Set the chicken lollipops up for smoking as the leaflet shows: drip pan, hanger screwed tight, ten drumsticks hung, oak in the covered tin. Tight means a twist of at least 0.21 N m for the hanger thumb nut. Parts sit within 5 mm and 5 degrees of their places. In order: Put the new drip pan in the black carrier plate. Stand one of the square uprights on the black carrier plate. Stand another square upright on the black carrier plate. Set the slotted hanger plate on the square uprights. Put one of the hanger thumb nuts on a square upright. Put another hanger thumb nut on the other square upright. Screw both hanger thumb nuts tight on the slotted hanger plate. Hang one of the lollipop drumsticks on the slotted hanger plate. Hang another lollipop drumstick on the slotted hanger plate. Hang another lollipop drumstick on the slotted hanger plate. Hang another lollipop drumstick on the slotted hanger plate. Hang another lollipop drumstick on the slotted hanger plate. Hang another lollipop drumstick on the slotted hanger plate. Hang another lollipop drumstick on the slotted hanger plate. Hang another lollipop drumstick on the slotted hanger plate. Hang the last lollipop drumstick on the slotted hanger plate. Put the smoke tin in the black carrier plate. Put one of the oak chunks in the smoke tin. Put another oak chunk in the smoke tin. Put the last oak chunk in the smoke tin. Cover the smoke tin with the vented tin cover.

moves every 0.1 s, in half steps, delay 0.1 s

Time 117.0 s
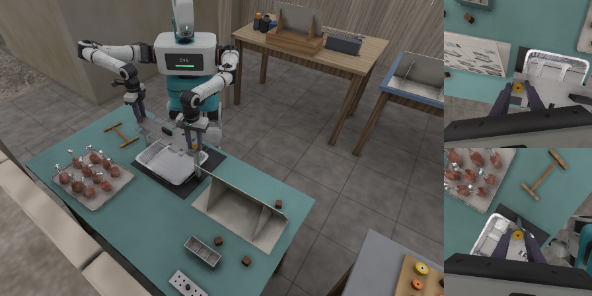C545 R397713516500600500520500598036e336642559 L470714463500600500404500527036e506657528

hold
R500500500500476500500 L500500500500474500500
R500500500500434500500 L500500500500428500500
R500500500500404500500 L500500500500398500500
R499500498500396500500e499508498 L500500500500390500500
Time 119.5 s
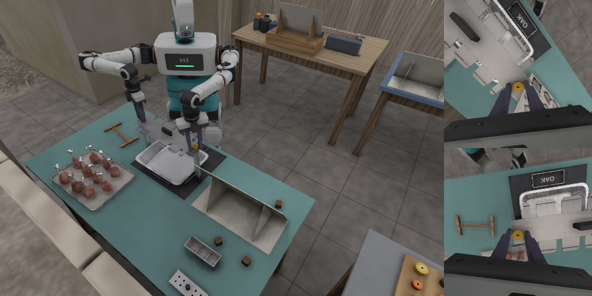C545 R397714516500600500563500422036e334654556 L471714463500600500592500539036e506655529

hold
R500500500500500500464 L500500500500500500464
hold
hold
hold
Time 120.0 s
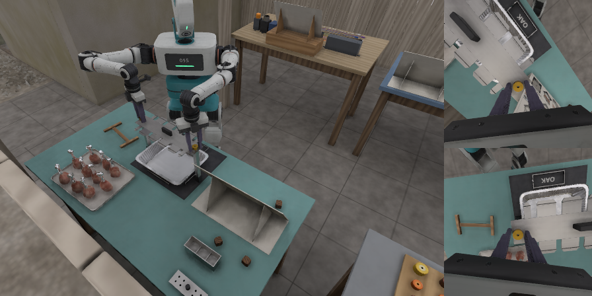C545 R397714516500600500563500422036e334654556 L471713463500600500592500539027e506655529

hold
hold
R500500500500524500500 L500500500500522500500
R500500500500568500500 L500500500500560500500
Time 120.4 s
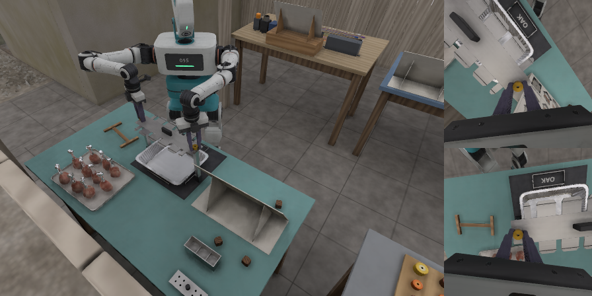C545 R397714516500600500561500420025e334654556 L471713463500600500593500537027e506655529

R500500500500598500500 L500500500500586500500
R500500500500608500500e500490503 L500500500500594500500
R500500500500592500500 L500500500500580500500
R500500500500562500500 L500500500500554500500
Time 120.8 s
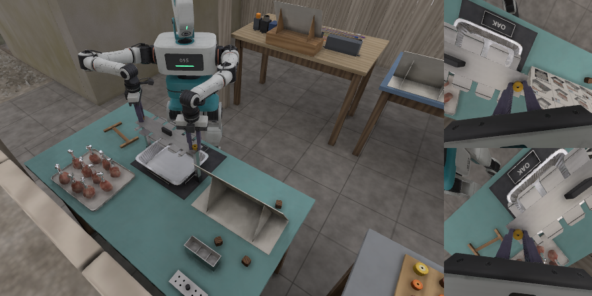C545 R397714516499600500502500400025e335653556 L470714464500600500599500483027e506655529

R500500500500542500500 L500500500500538500500
R500500500500538500500 L502500499500532500500
R500500500500536500500 L502500499500530500500
R500500500500534500500e500492503 L500500500500530500500
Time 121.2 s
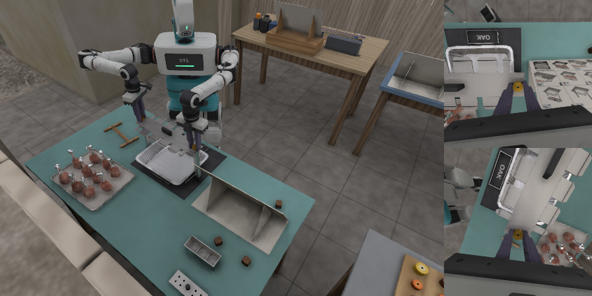C545 R397714516499600500464500407025e335652556 L470714464500600500587500451027e506655529

R500500500500552500500 L500500500500546500500
R500500500500582500500 L500500500500572500500
R500500500500600500500 L500500500500588500500
R500500500500606500500e501486504 L502500499500594500500
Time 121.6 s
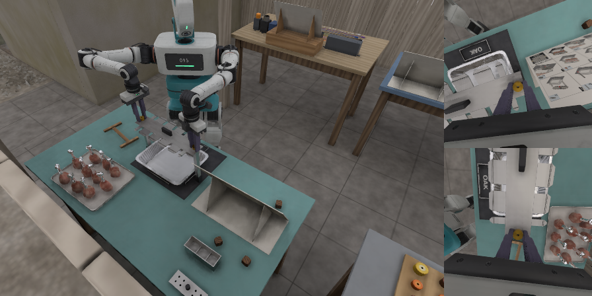C545 R397714516500600501428500431025e335651557 L470714464500600500562500422027e506656529

R502500499500584500500 L502500499500572500500
R502500499498540501500 L502500499500534500500
hold
R499500498499502498500
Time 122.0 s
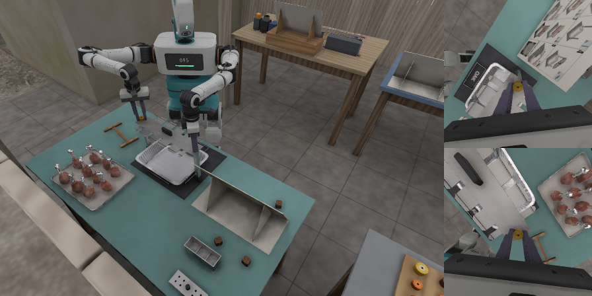C545 R397714516499600501402500482025e335649557 L470714464500600500516500401027e506656529

hold
hold
hold
L500500500500520500500
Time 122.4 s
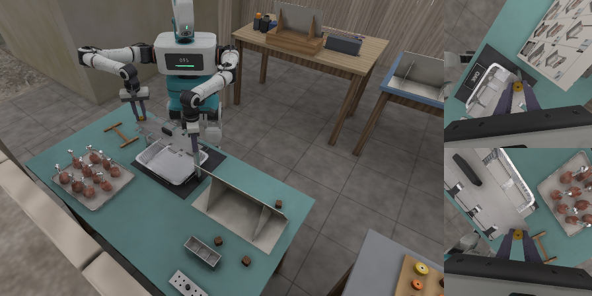C545 R397714516500600501402500482025e335649557 L470714464500600500516500401027e506656529

L500500500500540500500
L500500500500548500500
L500500500500548500500
L500500500500548500500
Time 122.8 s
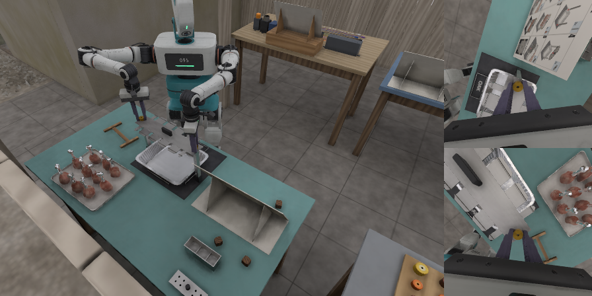C545 R397714516500600501402500482025e335649557 L470714464500600500483500401027e506656529

L502500499500548500500
L500500497500546500500
L500500497500546500500
L500500500500548500500
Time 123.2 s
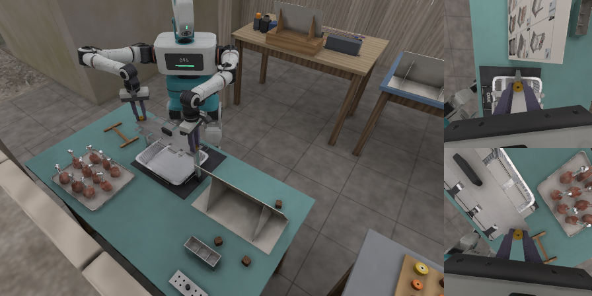C545 R397714516500600501402500482025e335649557 L471714463500600500454500411027e506656529

L500500500500548500500
L500500500500546500500
L500500500500548500500
L500500500500548500500
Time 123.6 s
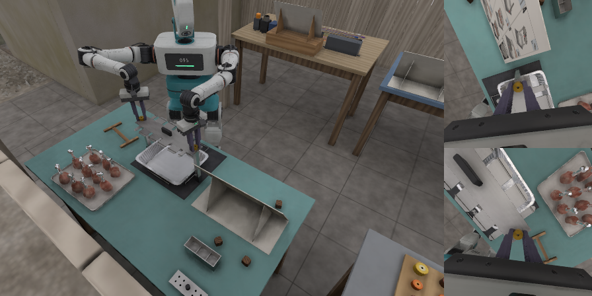C545 R397714516500600501402500482025e335649557 L471714463500600500422500437025e506656529

L500500500500548500500
L500500500500548500500
L500500500500546500500
L500500500500536500500
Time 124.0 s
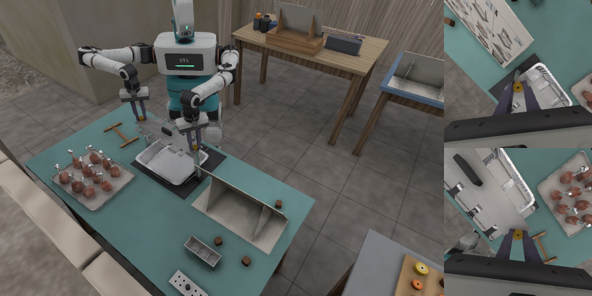C545 R397714516500600501402500482025e335649557 L471714463500600500407500464025e506656529

L500500500500526500500
R500500500500500500500 L500500500500494500500
hold
hold
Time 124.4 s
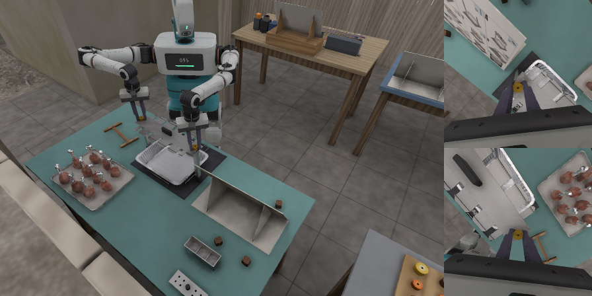C545 R397714516500600501402500482025e335649557 L471714463500600500404500471026e506656529

hold
hold
R500500500500522500500
R500500500500544500500
R500500500500552500500
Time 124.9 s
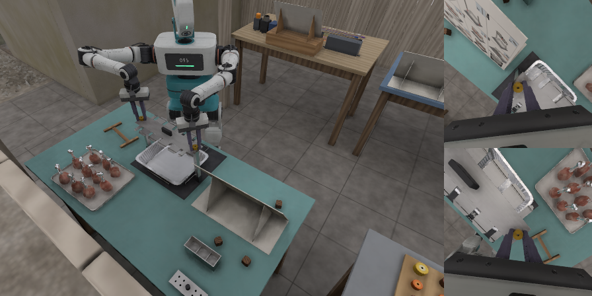C545 R397714516500600501400500499025e335649557 L471714463500600500404500471025e506656529

R500500500500552500500
R500500500500550500500
R500500500500550500500
R500500500500552500500
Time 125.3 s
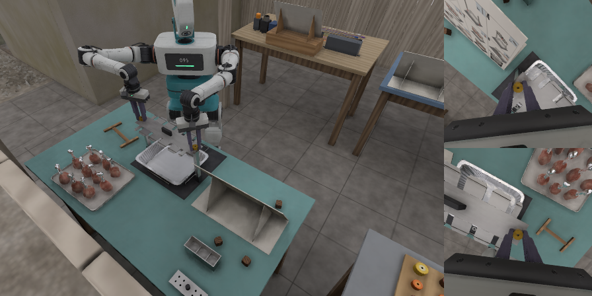C545 R397714516500600501407500537025e335648558 L471714463500600500404500471025e506656529

R500500500500552500500e501488504
R500500500500552500500
R500500500500552500500
R500500500500552500500
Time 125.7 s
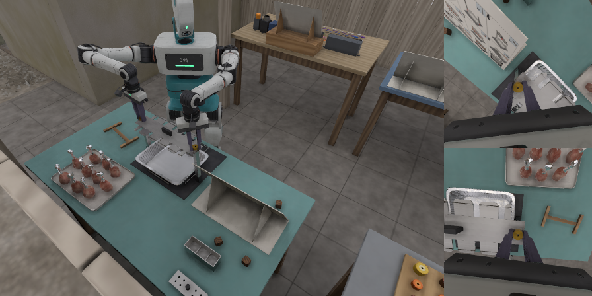C545 R397714516500600501425500567025e335646558 L471714463500600500404500471025e506656529

R500500500500552500500
R499500498499552498500
R499500498499552498500
R499500498500552500500
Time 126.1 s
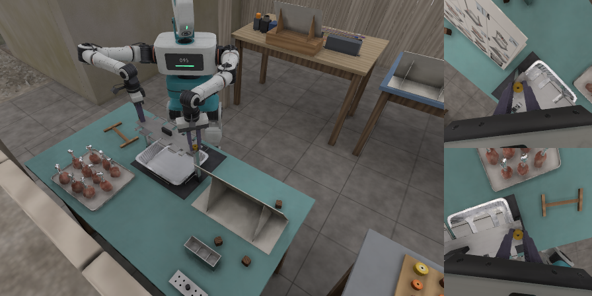C545 R398714516501600501461500592025e335645559 L471714463500600500404500470025e506656529

R499500498500552500500
R499500498500552500500e501488504
R499500498498554501500
R499500498498556501500
